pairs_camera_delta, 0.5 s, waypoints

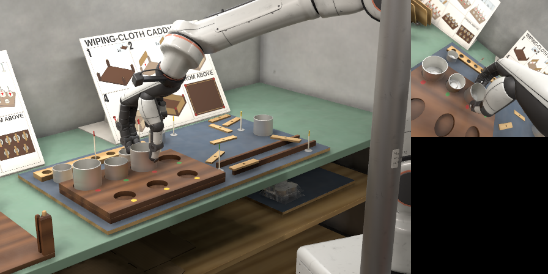R -142 26 1506, 1 94 34, -66 -25 71, 53, tips 22 28 177, 34 103 178, 9 102 178, -14 60 79, -31 59 72. Base. Camera 1413, -1 -94 -34

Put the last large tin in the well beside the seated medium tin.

position x=+0 y=+1 z=+0 grip=+12 thumb thumb_x=+0 thumb_y=-6 thumb_z=+0 index index_x=+0 index_y=+6 index_z=+0 middle middle_x=+0 middle_y=+6 middle_z=+0 ring ring_x=+0 ring_y=-3 ring_z=+3 little little_x=+0 little_y=-1 little_z=+3 | base forward=+0 left=+0 turn_left=+0.0
